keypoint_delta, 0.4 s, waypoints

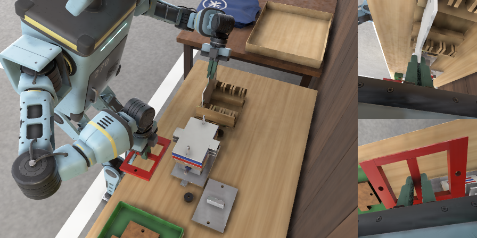R -130 867 578, -1 100 -1, 41 1 91, 15. L 112 839 935, -21 85 -49, 92 -1 -40, 3. Base. Camera 1005, -2 77 64, 100 2 0

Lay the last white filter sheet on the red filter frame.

R536428512506500514494499486 L500500500496500502504500499 B500500500
